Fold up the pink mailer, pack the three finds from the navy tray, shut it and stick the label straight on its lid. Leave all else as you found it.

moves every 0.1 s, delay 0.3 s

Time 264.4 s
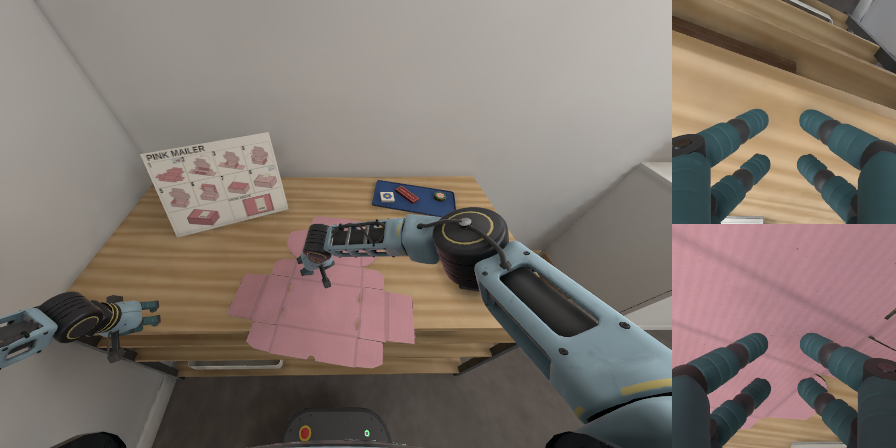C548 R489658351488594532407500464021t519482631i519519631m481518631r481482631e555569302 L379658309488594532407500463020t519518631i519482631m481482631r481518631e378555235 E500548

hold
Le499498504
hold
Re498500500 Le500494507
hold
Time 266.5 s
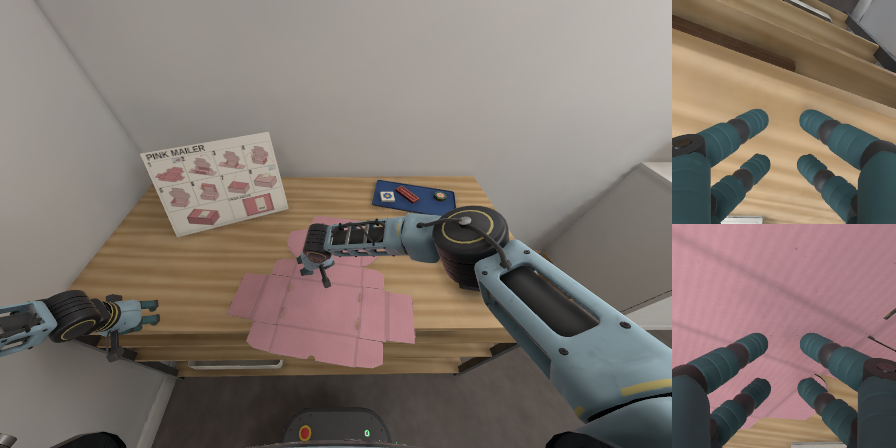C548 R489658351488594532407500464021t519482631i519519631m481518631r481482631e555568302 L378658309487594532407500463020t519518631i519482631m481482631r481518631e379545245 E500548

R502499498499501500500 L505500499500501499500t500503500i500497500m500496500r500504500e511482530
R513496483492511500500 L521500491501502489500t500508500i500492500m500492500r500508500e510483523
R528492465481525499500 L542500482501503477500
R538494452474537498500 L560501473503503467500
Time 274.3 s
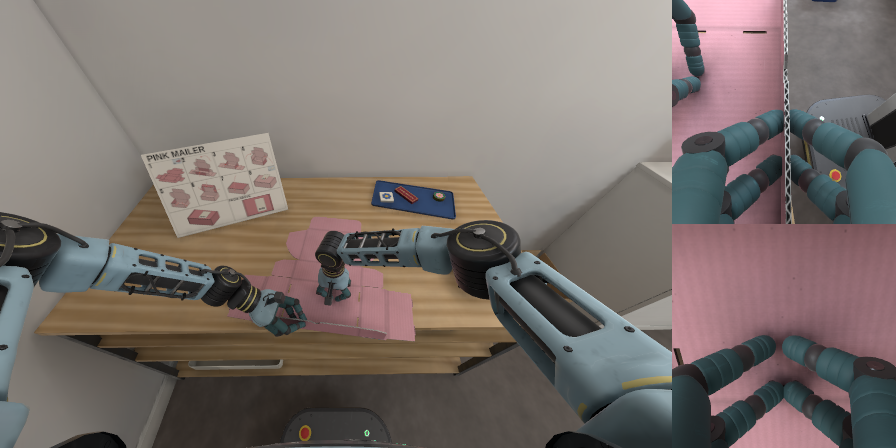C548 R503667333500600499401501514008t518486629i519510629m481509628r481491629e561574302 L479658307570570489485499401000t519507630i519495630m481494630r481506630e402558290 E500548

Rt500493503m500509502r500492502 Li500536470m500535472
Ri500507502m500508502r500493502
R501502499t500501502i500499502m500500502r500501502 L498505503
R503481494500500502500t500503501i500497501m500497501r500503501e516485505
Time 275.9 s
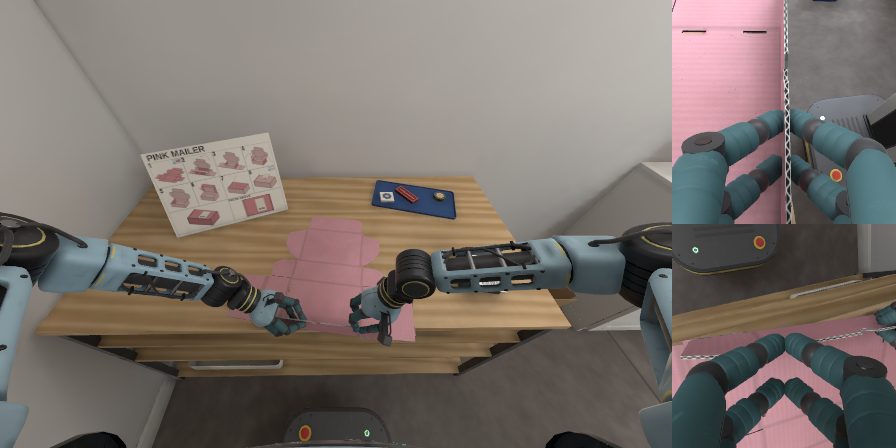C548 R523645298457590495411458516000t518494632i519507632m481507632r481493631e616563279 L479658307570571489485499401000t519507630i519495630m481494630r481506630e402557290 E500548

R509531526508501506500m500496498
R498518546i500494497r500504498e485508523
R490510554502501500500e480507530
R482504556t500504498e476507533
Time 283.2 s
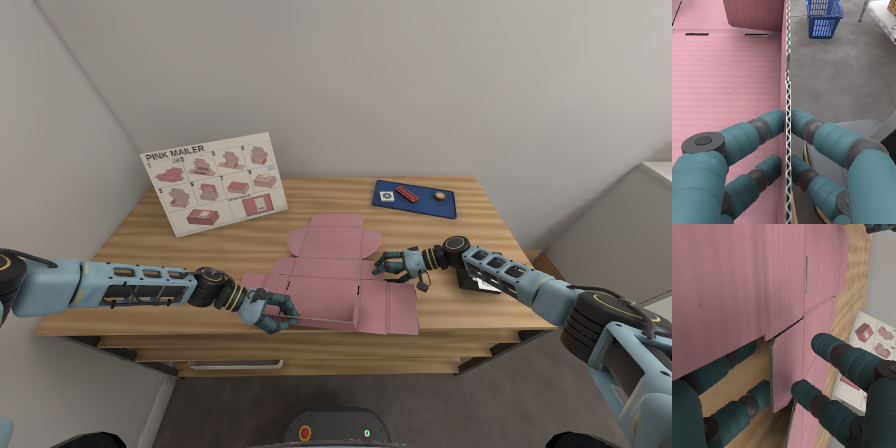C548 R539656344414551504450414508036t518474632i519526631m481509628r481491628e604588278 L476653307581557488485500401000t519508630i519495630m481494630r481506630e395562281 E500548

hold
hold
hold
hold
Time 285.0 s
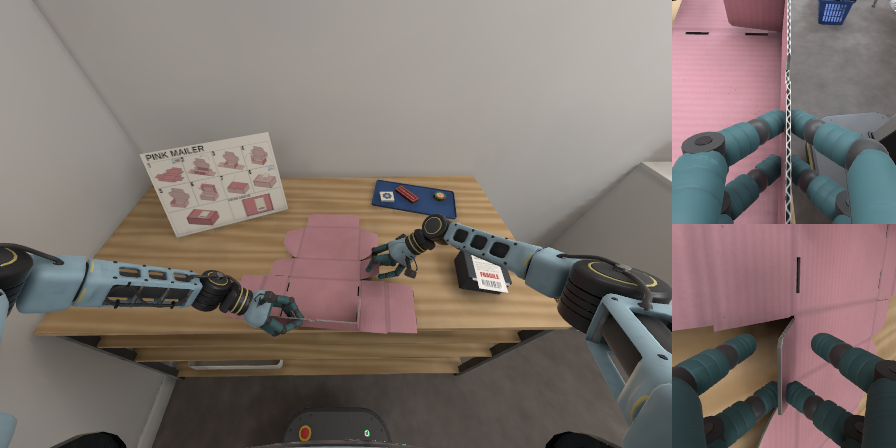C548 R533655349442581494419442504036t518474632i519526631m481507627r481493627e594577292 L479656307576565495493501400000t519508630i519496630m481493630r481505630e397561283 E500548

R467492511507484471500 L516505497499482503500
R473489501508488474500 L514506498499485501500
R484488491508493479500 L511506499499489500500
R495489481507498484500 L509507500499492500500e500517495
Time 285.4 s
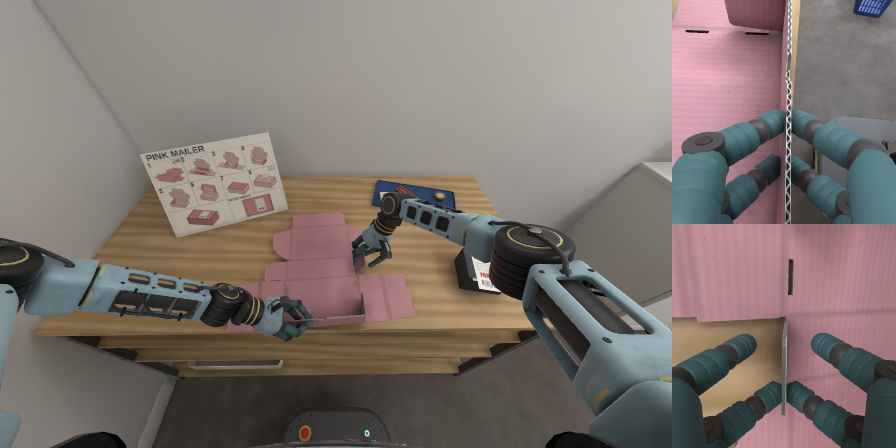C548 R524656357474596487405472484036t518474632i519526631m481507627r481493626e568573301 L485658307570570511514501401000t519508630i519496630m481493630r481505629e398563284 E500548

R507491472506503491500 Le501513497
R515494466505506496500e541477502 L506508500
R517497462503507499500 L504509500
R515499463502506501500
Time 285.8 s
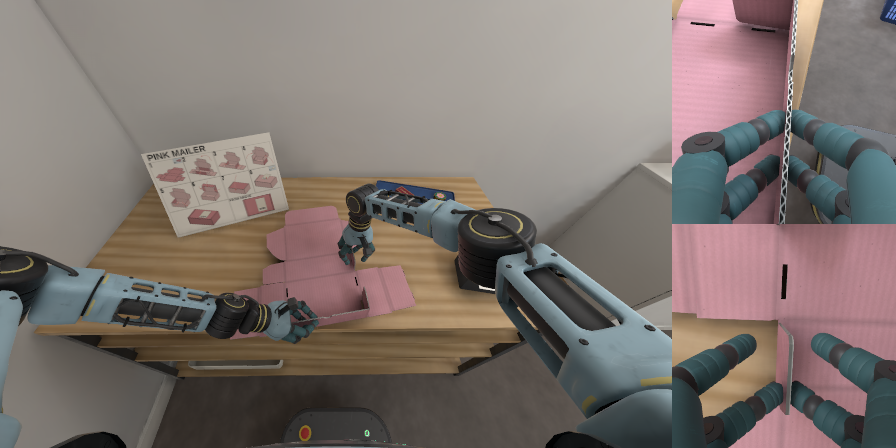C548 R520651354500600496403499477036t518474632i519526631m481507627r481494626e567566303 L488658307569570519526501403000t519508630i519496630m481492630r481504629e398566283 E500548

R510500473500504501500
R506501484
R503501493
hold
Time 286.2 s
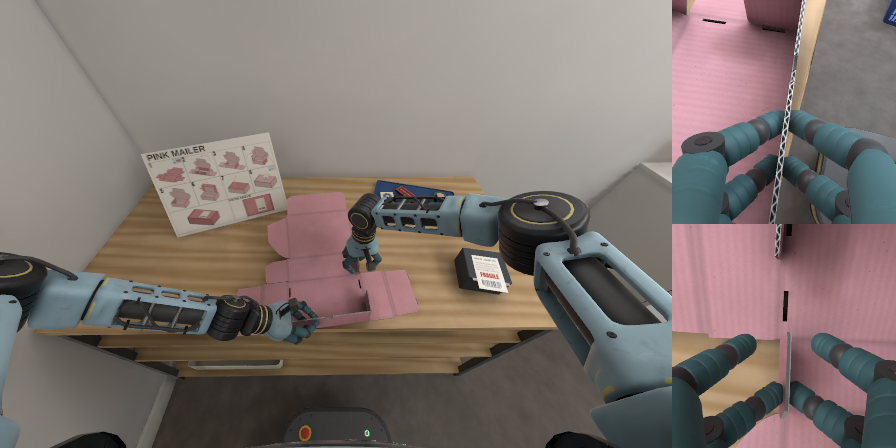C548 R524650344500600501401500484036t518474632i519526631m481507627r481494626e579561303 L488658307569570519526501403000t519508630i519496630m481492630r481504629e397567282 E500548

hold
R503503489499503500500
R505505480499505500500
R507509472499506500500
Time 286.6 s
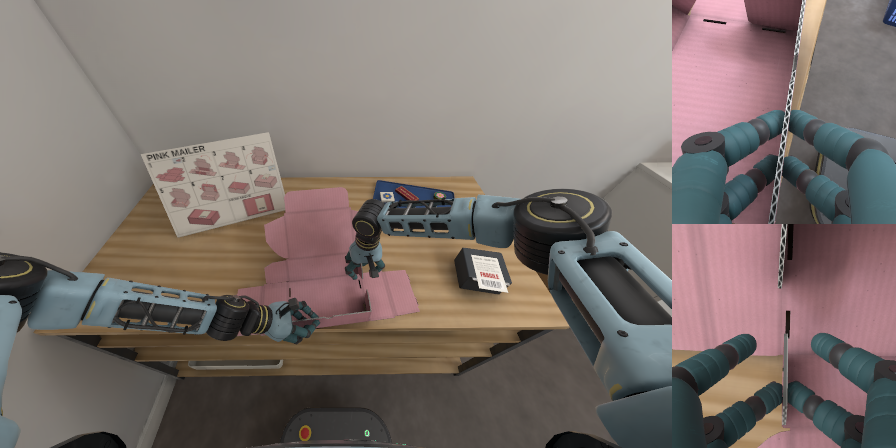C548 R525650343500600501401500484036t518474632i519526631m481507627r481493626e580560303 L488658307569570519526501403000t519508630i519496630m481492630r481504629e397567282 E500548

R507511470499505501500
R506514472e510501497
R504516475
R503513483
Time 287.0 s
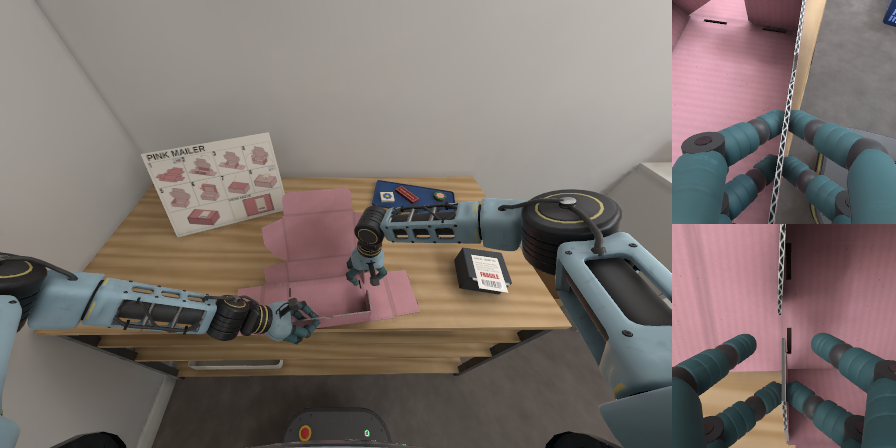C548 R526652336500600501401500490036t518474632i519526631m481507627r481493626e584560302 L488658307569570519526501403000t519508630i519496630m481492630r481504629e397567282 E500548

hold
hold
hold
hold
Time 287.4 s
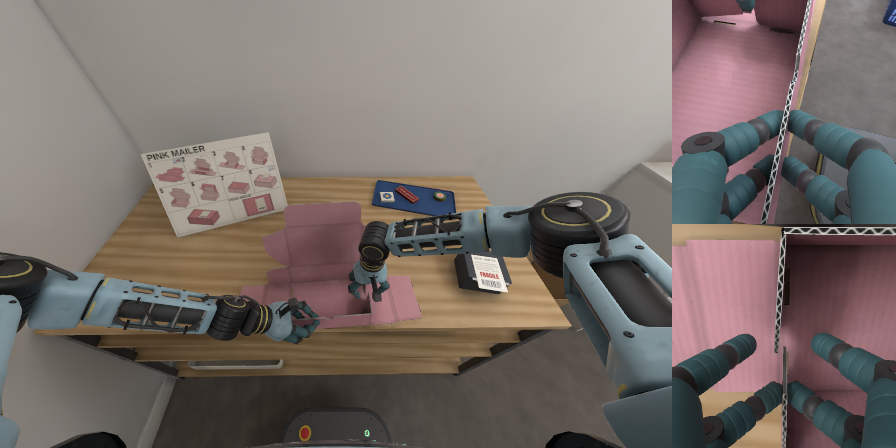C548 R527656330500600501400500491036t518474632i519526631m481507627r481493626e585561301 L488658307569570519526501403000t519507630i519495630m481492630r481504629e397567282 E500548

R501501495499501500500
R502501492499502500500
hold
hold
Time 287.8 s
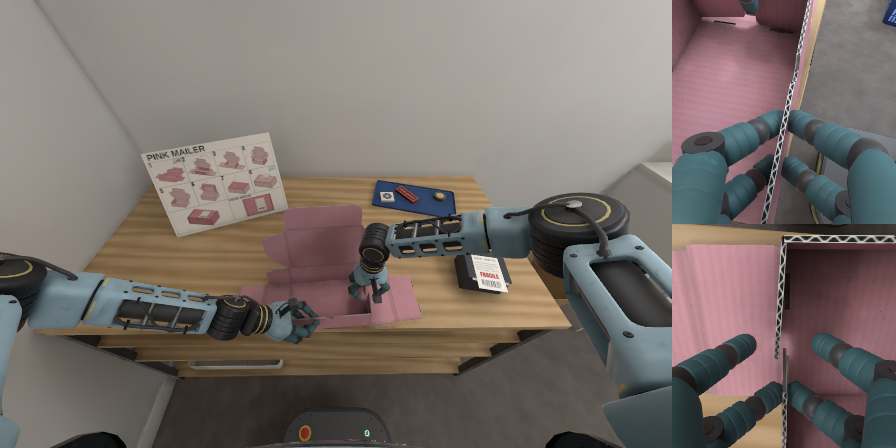C548 R527656330500600501400500492036t518474632i519526631m481507627r481493626e586561301 L488658307569570519526501403000t519508630i519495630m481492630r481504629e397567282 E500548

hold
hold
R501500496500501500500
R502500494500502500500
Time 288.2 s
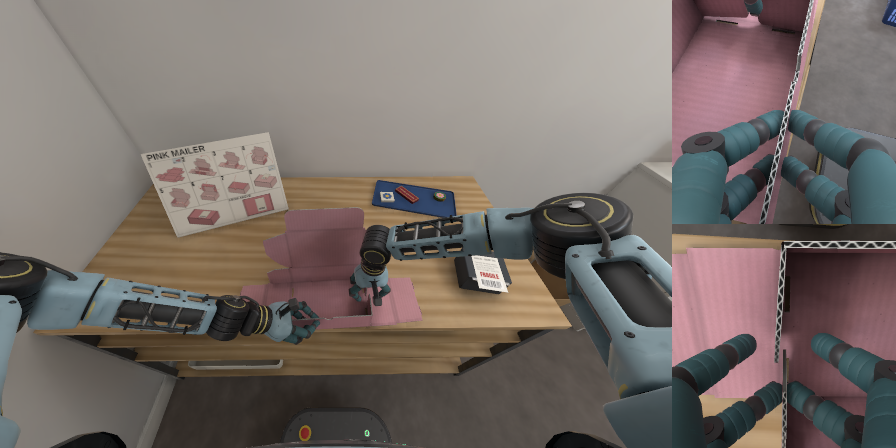C548 R527657329500600500400500493036t518474632i519526631m481507627r481493626e586561301 L488658306569570519525501403000t519508630i519496630m481491630r481503628e397567282 E500548

hold
hold
R500500498499501501500 Li500536471m500538471r500468474
R500500498
hold
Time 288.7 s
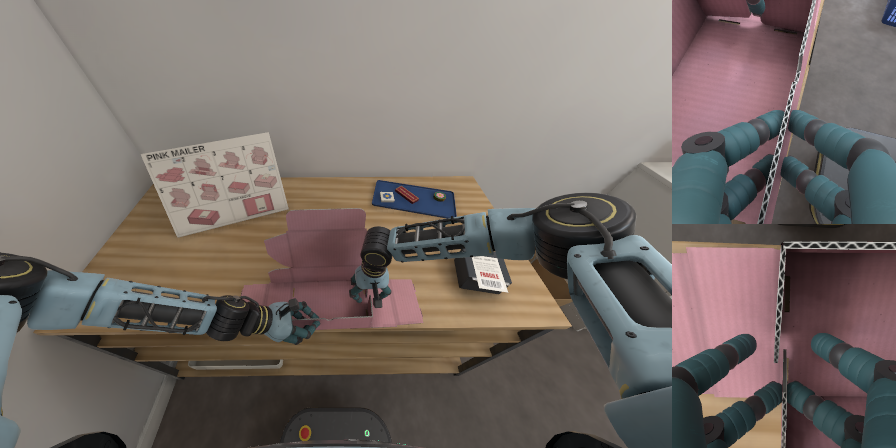C548 R528657328500600501400500495036t518474632i519526631m481507627r481493626e587560301 L488658306569570519525501403000t519508630i519496630m481491630r481503628e397567282 E500548

hold
Rt500516500i500492501
Rt500522495i500484496
Rt500525491i500484495
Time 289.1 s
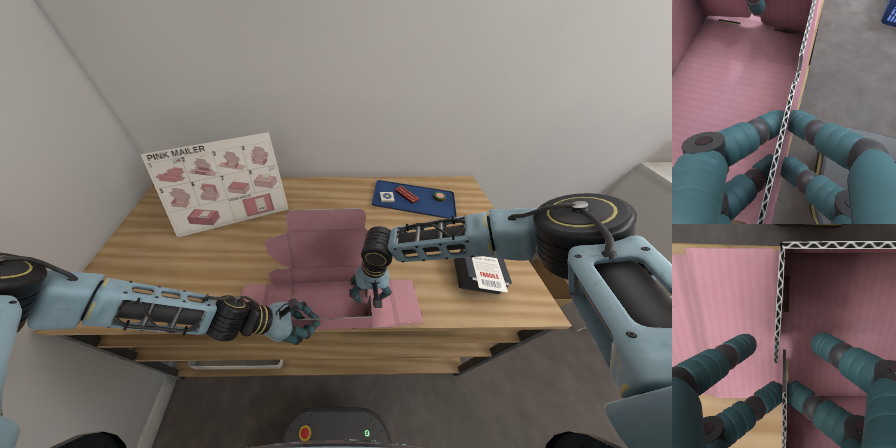C548 R528657328500600501400500495036t518474632i519526631m481507627r481493626e587561301 L488658306569570519525501403000t519508630i519496630m481491630r481503628e397567282 E500548

Rt500525488i500484495
Rt501524484i500485493
Rt501523483i500485493
Rt501522482i500485493
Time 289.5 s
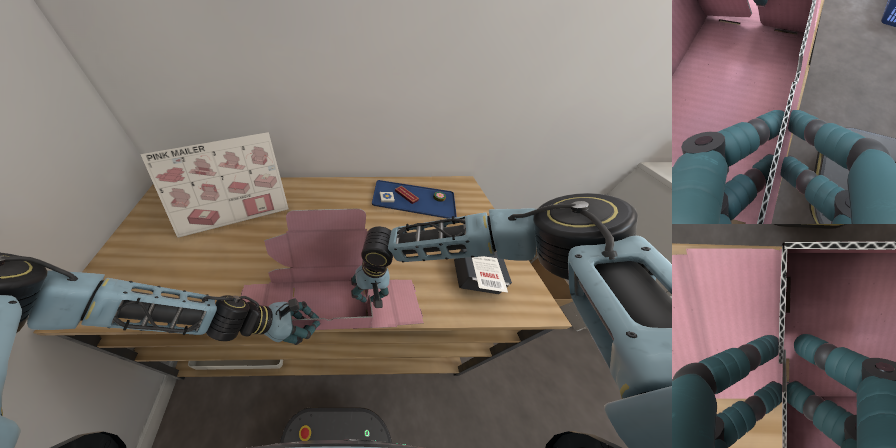C548 R528657328500600501400500495000t518495627i519511628m481507627r481493626e587561301 L488658306569570519525501403000t519508630i519496630m481491630r481503628e397567282 E500548

Rt500522481
hold
hold
hold
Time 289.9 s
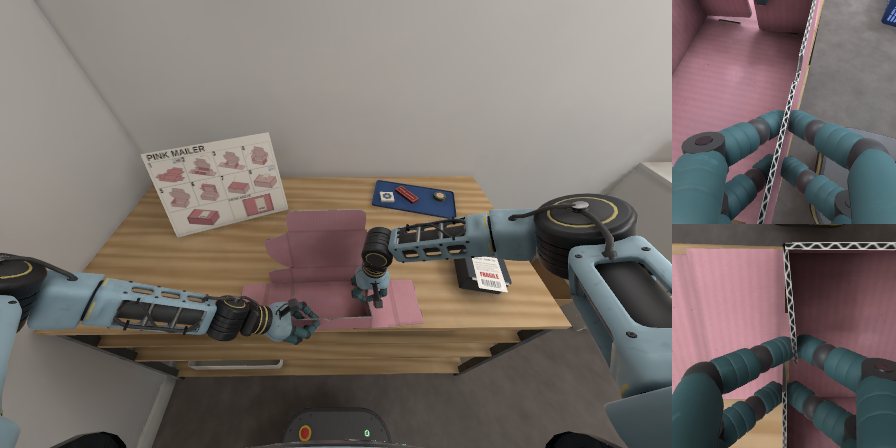C548 R528657327500600501400500495000t519501624i519514629m481507627r481493626e587561301 L488658306569570519525501403000t519508630i519496630m481491630r481503628e397567282 E500548

R496499503499496500500t500489507i500499501m500504503r500496503 L501504499t500477487i500531478m500533478r500473481
R493499506499492500500t500493505i500493498m500498500r500502501 L501500496t500480490i500526483m500529482r500477485
R490499510500489500500t500497503i500488496m500492498r500507498 L501500495t500482492i500523486m500526485r500480488
R489500512500488500500t500502499 L501500494t500484493i500521488m500524487r500483490
R489500511500487500500t500505498m500491497r500510496 L500500494t500485494i500520489m500522489r500484491
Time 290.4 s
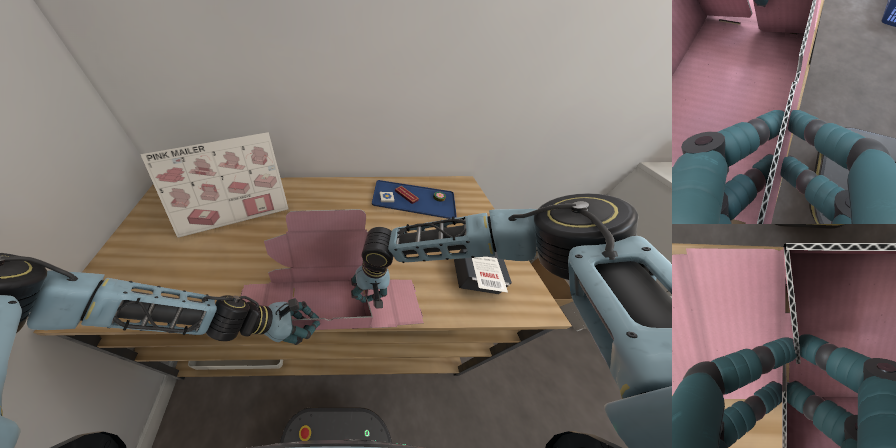C548 R527656328500600500400500492001t519497627i519514629m481509628r481491628e586561301 L488658306569570519526501403000t518508630i519495630m481491631r481503628e397566282 E500548

R489500510500487500500i500493498 L500501493t500487494i500519490m500520490r500485492
R488500509500487500500 L500501494t500488495i500518490m500519491r500486492
R488501509500488500500 L500501495m500518491r500486492
R491507507 L500501496t500489495i500518490m500517492r500486492
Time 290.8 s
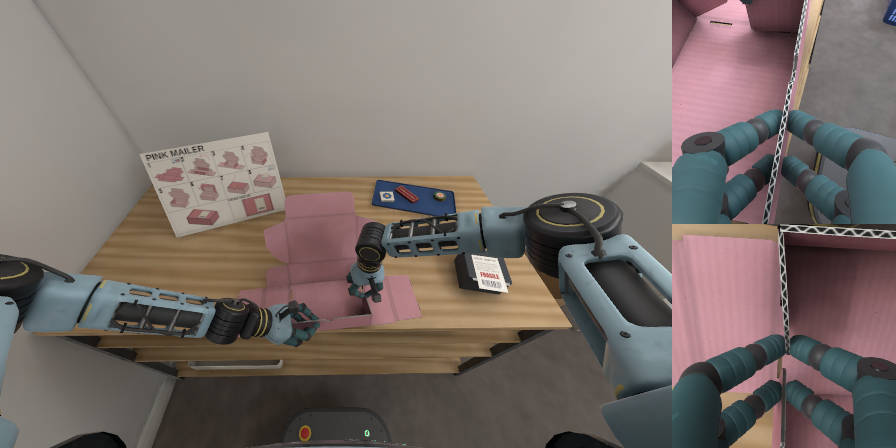C548 R524656331500600500402500480000t519495628i519510628m481507628r481492628e582561301 L488657304568570519527500404000t518507630i519494631m481491631r481504629e396567281 E500548

R495513504 Lm500515492
R499518501 Lt500491496i500518491m500514493
R500523500
R501524501 Lr500484492
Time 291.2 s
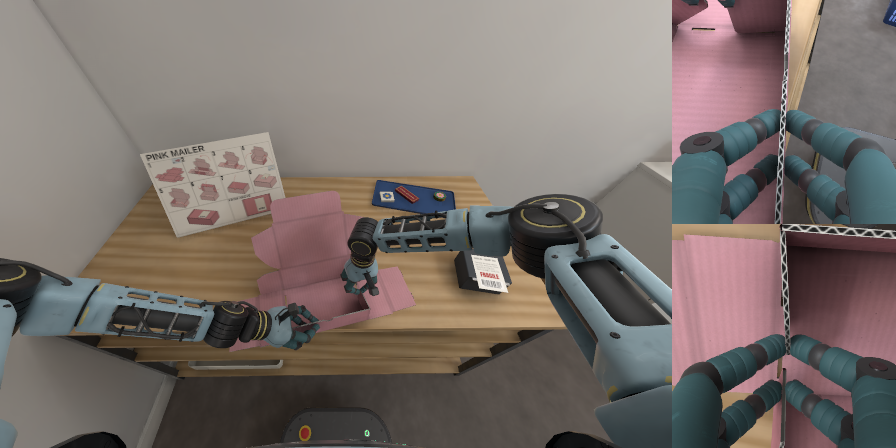C548 R521657334500600500405500468000t519496628i519510629m481507628r481492628e579563302 L488657303568571520527500404000t519506630i519493631m481492630r481506630e396567280 E500548

R501525500500500500500e490513499 Lr500485492
R501524500
R501523500
R501518499
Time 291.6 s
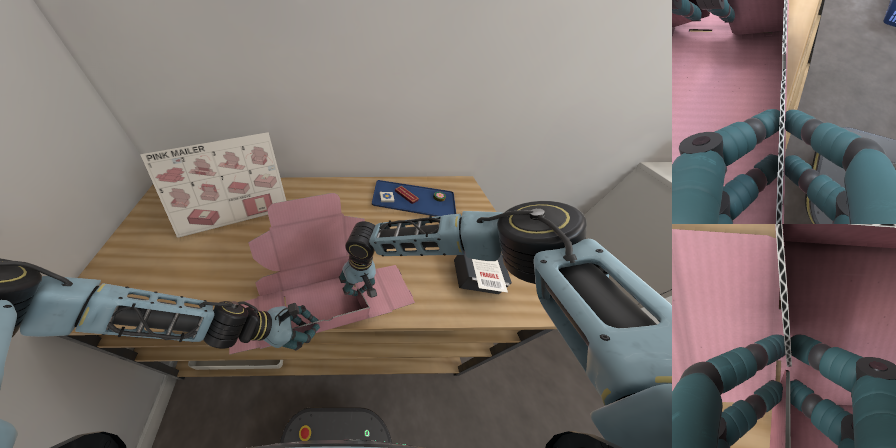C548 R520662334500600500405500468000t519496628i519510629m481507628r481493628e576567302 L488657303568571520528500404000t519506630i519492631m481492630r481506630e396567281 E500548

hold
Ri500492496
Lm500513494
hold
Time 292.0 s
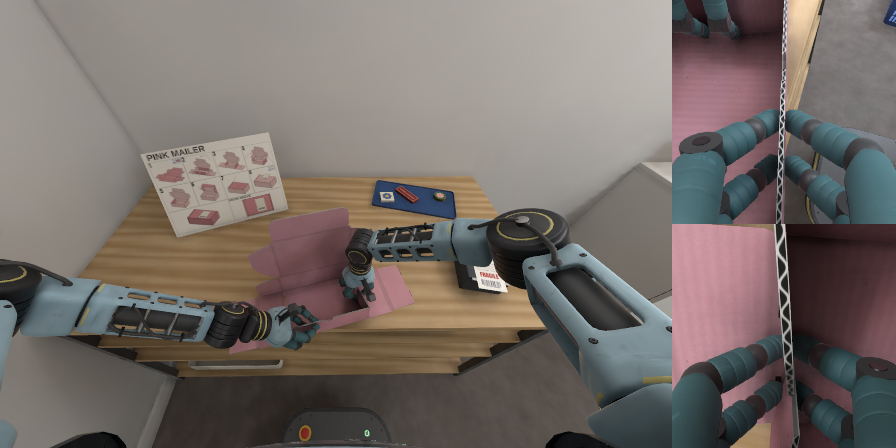C548 R520667335499600500405499467000t519496628i519510628m481507628r481493628e575569302 L488658304568571520528500404000t519506630i519492631m481492630r481506630e396567281 E500548

hold
R501508500499500499500t500511495i500482491m500482490r500519490 Lt500496498i500510496m500507497r500492496
R501508500497500499500t500519488i500470481m500470479r500530479 Lt500501500i500501500m500501500r500501500
R501507500496500499500t500520487i500469479m500469477r500531477 Lt500502500i500498500m500498500r500502500
R502507500496500499500i500469479r500531477 Lt500504500i500496500m500496500r500504500
Lt500508500i500493499m500493499r500508500e499504497
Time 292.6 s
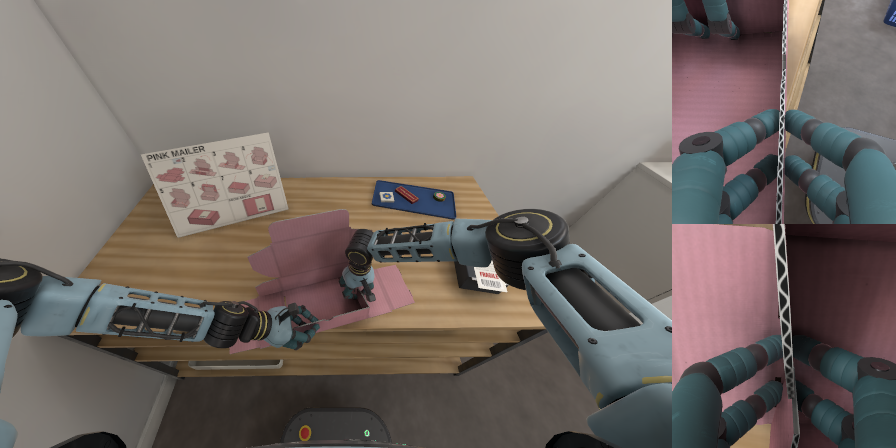C548 R520667335500600500406500467000t519496628i519510628m481507628r481493628e574569302 L488658304568571520528500404000t519506630i519492631m481492631r481506630e396567281 E500548

R502507500 Li500493499m500492500e496506493
R502507500498500499500 Lm500496500r500506501e494508490
Li500498500e494510488
Le493510487
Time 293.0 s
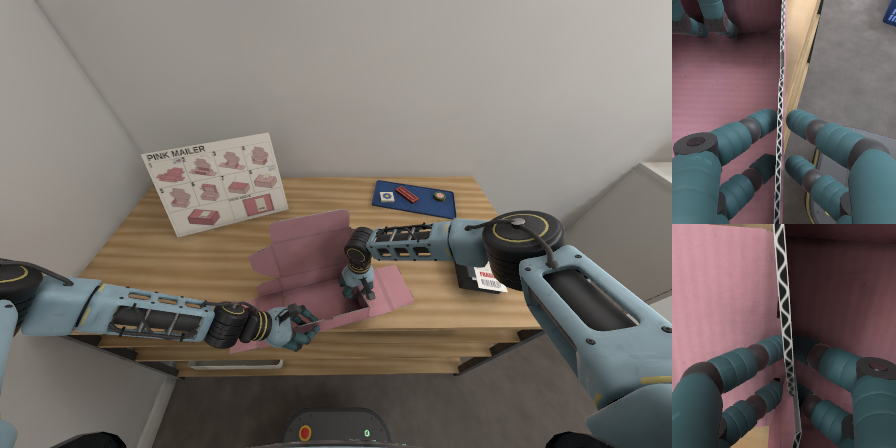C548 R520667335500600497406499467000t519497628i519509628m481506627r481493628e574570302 L488658303568571519527500404012t519514630i519486631m481485631r481513630e395568280 E500548

Li500501500e493513484
Le493515482
Le493517480
Le493518478
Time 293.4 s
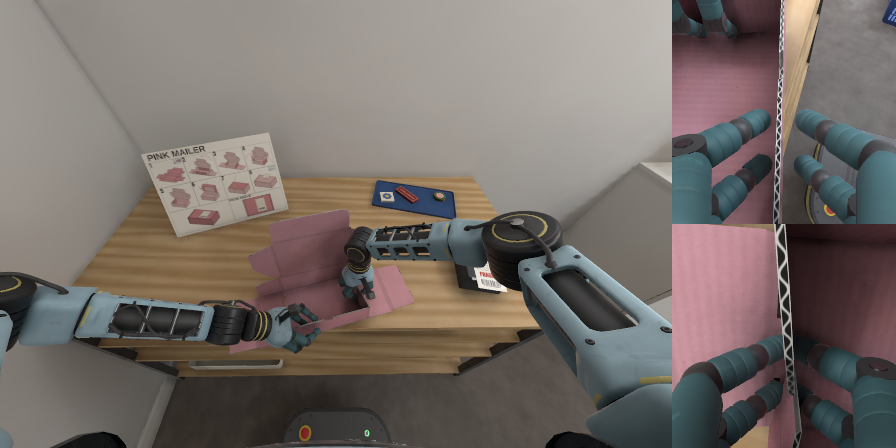C548 R520667335500600497406499467000t519497628i519509628m481506627r481493628e574570303 L488658303568571519527500404016t519515631i519483631m481484631r481516631e394572277 E500548

Le494520476
Le495522473
Le497523472
Le499524471
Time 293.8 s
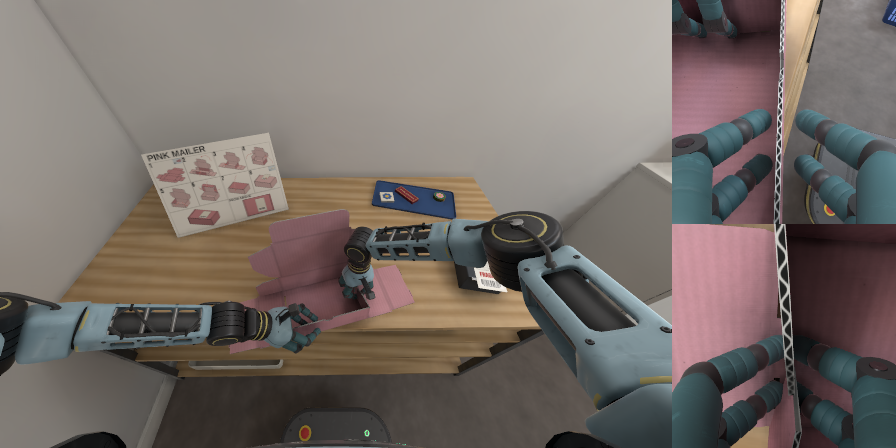C548 R520667335500600497406499467000t519497628i519509628m481506627r481493628e574570303 L488658303568571519527500404015t519515631i519484631m481484631r481516631e391577270 E500548

Le501525470
R502507500498501499500 L493494499e496513472
R502507500496501498500 L484483497e488494477
L472471497502505504500e481474484
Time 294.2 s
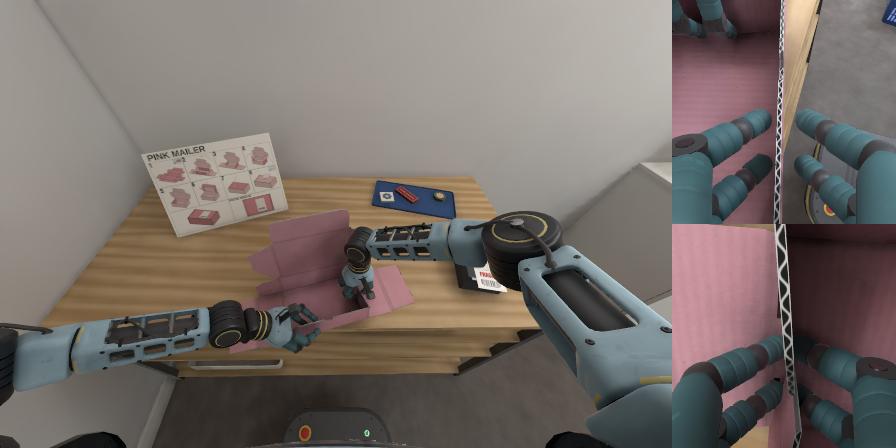C548 R520667335500600497406499467000t519497628i519509628m481506627r481493628e574570303 L489658303568571519527500404015t519515631i519484631m481484631r481516631e391585261 E500548

L463463498504513509500
R502507500 L454459505507523515500
L446459512511532517500
L453467514510530515500
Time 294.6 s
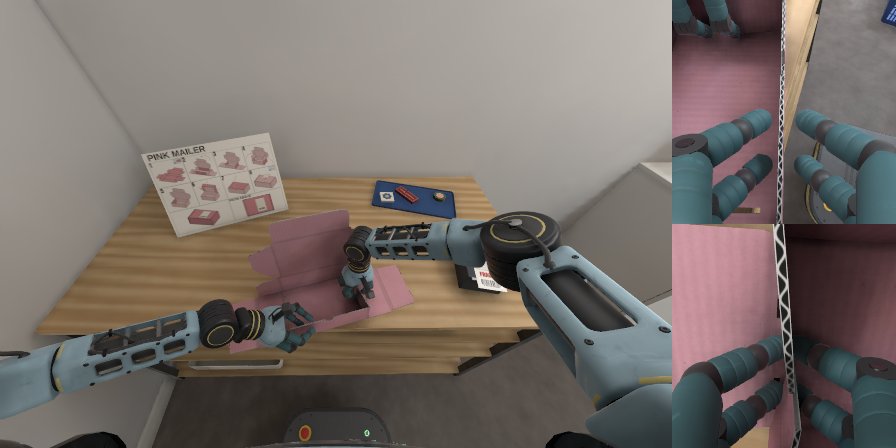C548 R520667335501600495405499467000t519497628i519509628m481506627r481493628e573571303 L481651302566573517522502403015t519515631i519484631m481484631r481516631e386580255 E500548

L470480510t500501501
hold
hold
hold
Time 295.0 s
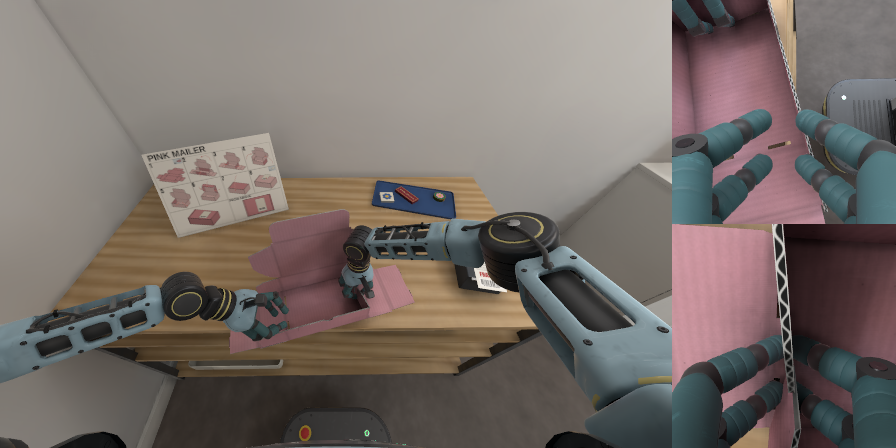C548 R520667335501600495405499467000t519497628i519509628m481506627r481493628e573571303 L467640305558581507494514401015t519515631i519484631m481484631r481516631e382569253 E500548

L501500501500501500500
hold
hold
hold
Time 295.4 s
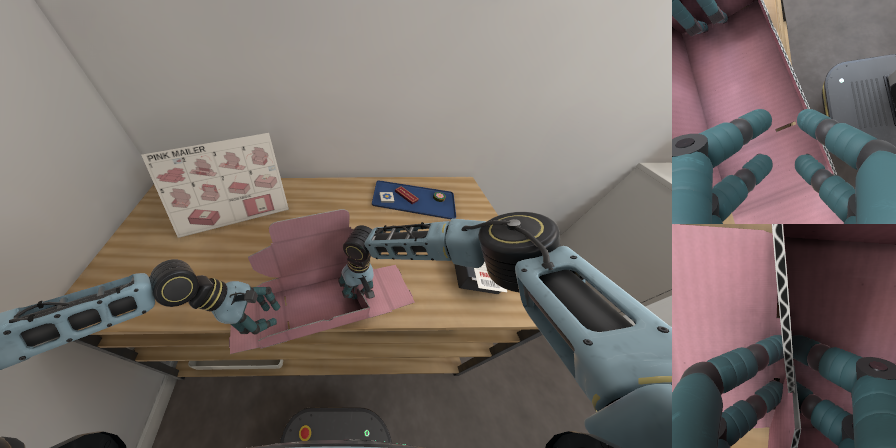C548 R520667335501600495405499467000t519497628i519509628m481506627r481493628e573571303 L465639306557582506489515402016t519516631i519484631m481484631r481516631e381568253 E500548

L480505515511509499500t500494500i500505500m500505500r500495500
L460510530523519497500
L445516545533527496500t500494499r500495500
R502507500498500499500 L442520552537530495500t500494499i500505500m500505500r500495500
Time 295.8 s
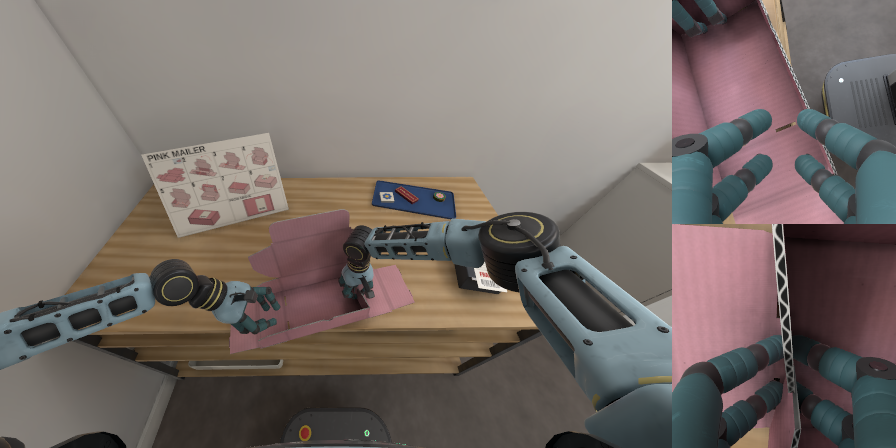C548 R520667335501600495405499467000t519497628i519509628m481506627r481493628e573571303 L465639306557582505488515402016t519516632i519484631m481484631r481516631e381568253 E500548

L448525558540531495500t500494500i500505500m500505500r500495500
L458530561542532495500i500505500m500505500r500495500
L476536561543532495500t500497500i500505500m500505500r500495500
L496541554542531495500t500497499i500504499m500504499r500496499
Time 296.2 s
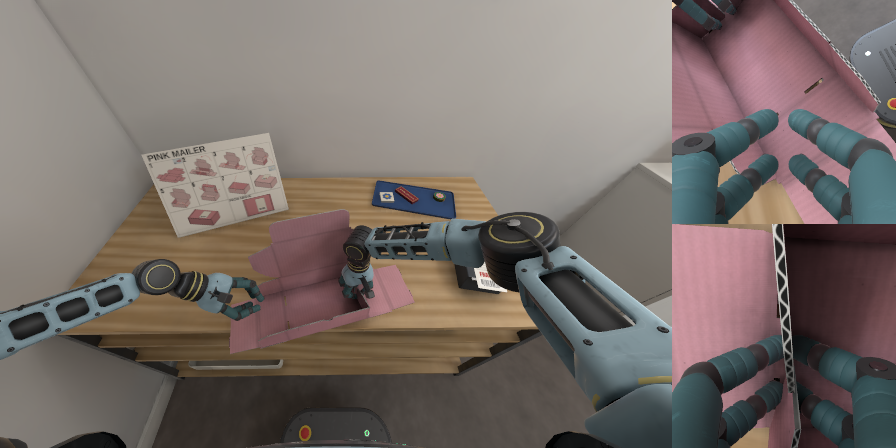C548 R520667335501600495406499467000t519497628i519509628m481506627r481493628e573571303 L447645322566574516460551424001t519508631i519490631m481490631r481509631e382569252 E500548

L516538528534524496500t500488494i500518491m500517491r500483491
L530532498524515497500t500492496i500510495m500510495r500490495
L534522471514502499500t500496499i500505498m500504498r500495498e497509479
L534513457507492500500t500497499r500496498
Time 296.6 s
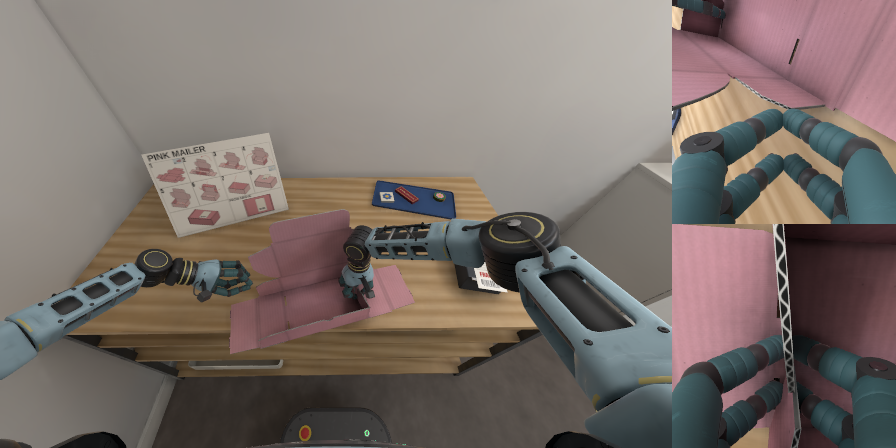C548 R520667335501600495406499467000t519497628i519509628m481506627r481493628e573571302 L441655338576561521447577466000t519506631i519493632m481493631r481507631e392586261 E500548

L538507456502486501500i500505498r500496498
L544504462499485502500t500497498i500505498m500504498r500496498
L544501474498488503500i500504498r500496498
L539500483498491503500
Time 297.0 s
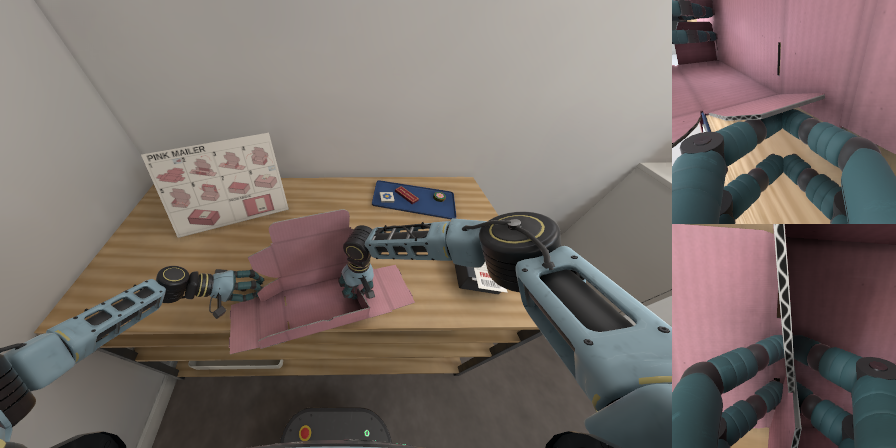C548 R520667335501600495406499467000t519497628i519509628m481506627r481493628e573571303 L453662329577556531448583479000t519505631i519493631m481493631r481506631e390588253 E500548

L533499490498493504500t500497499
L531500492498493504500i500504498
L528498497497495503500t500498499m500503498e502488527
L523497504497495503500i500504498r500496498e506502514
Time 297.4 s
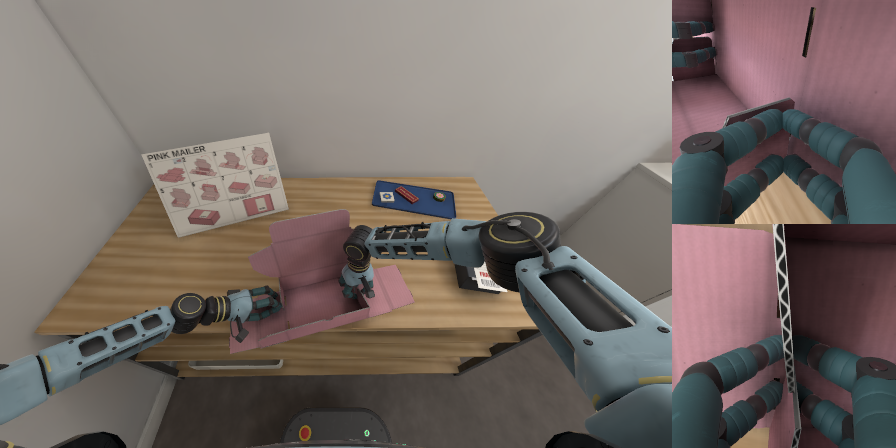C548 R520667335501600495406499467000t519497628i519509628m481506627r481493628e573571303 L464663322571559538448580472000t519505631i519493631m481493631r481506631e388585253 E500548

L520498509497495503500r500496498
L517499513497494504500
L515499515498494505500r500497498
L513499521498495504500
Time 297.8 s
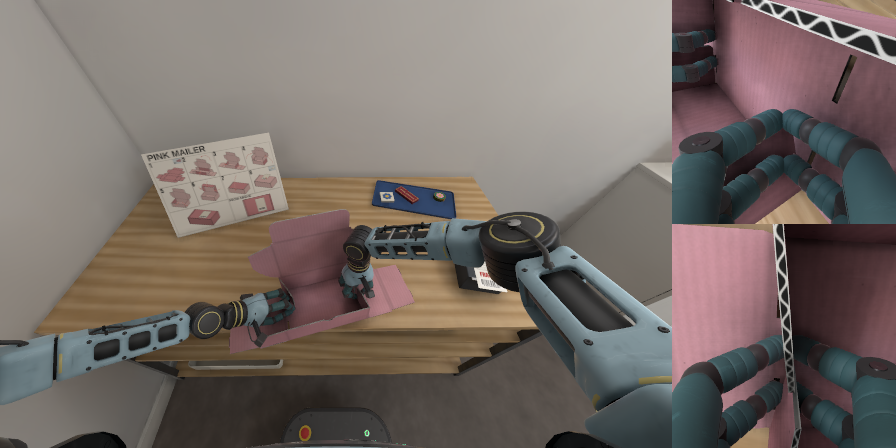C548 R520667335501600495406499467000t519497628i519509628m481506627r481493628e573570303 L473662322566563541446577466000t519505631i519493631m481494630r481506631e389584259 E500548

L511498526
L507498523
L503498513i500503498
L497493493
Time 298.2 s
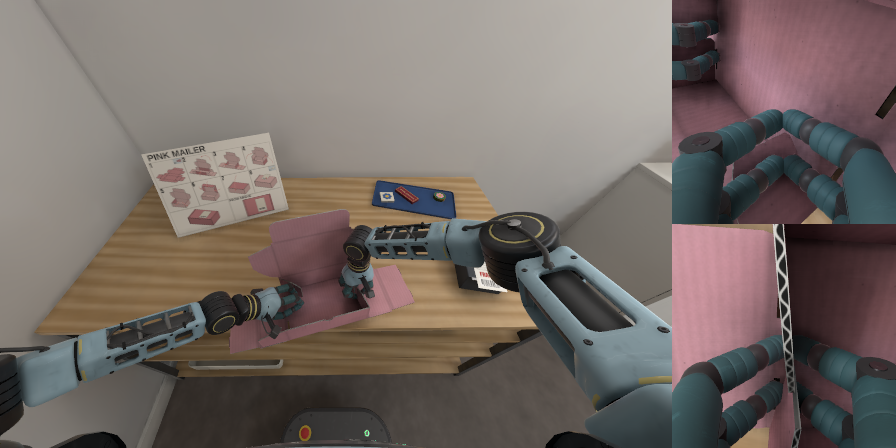C548 R520667335501600495406499467000t519497628i519509628m481506627r481493628e573571303 L477662326561567543445574462000t519506631i519493631m481494630r481507630e393590259 E500548

L492484476
L484466469
L479451471
L482457481
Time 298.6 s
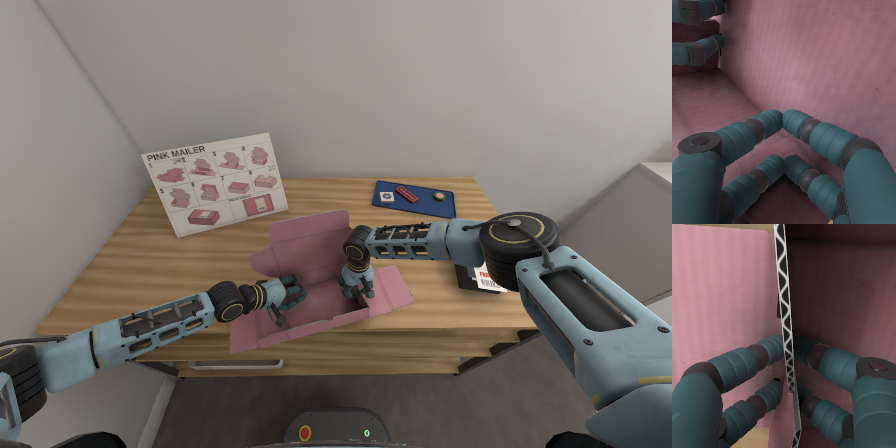C548 R520667335501600495406499467000t519497628i519509628m481506627r481493628e573570302 L478660329560567543445574461000t519505631i519492630m481494630r481507630e393589259 E500548

L490473490
hold
hold
hold
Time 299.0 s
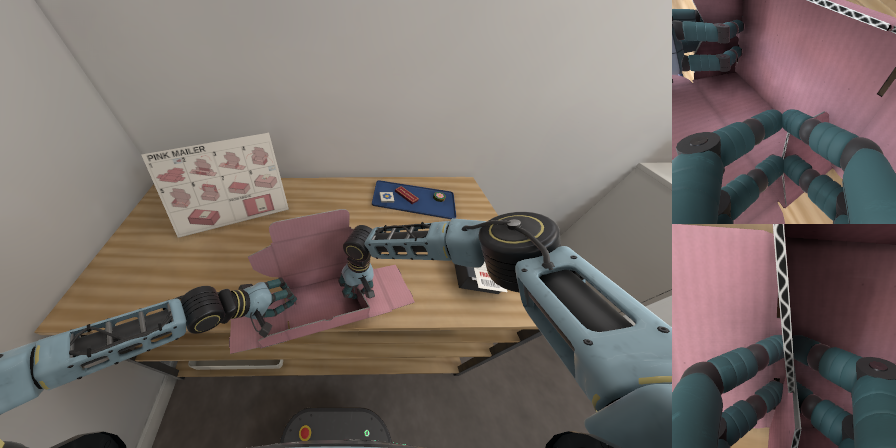C548 R520667335501600495406499467000t519497628i519509628m481506627r481493628e573571303 L471647321560567543445574461000t519505631i519492630m481493630r481507630e385578252 E500548

hold
hold
hold
L501501502
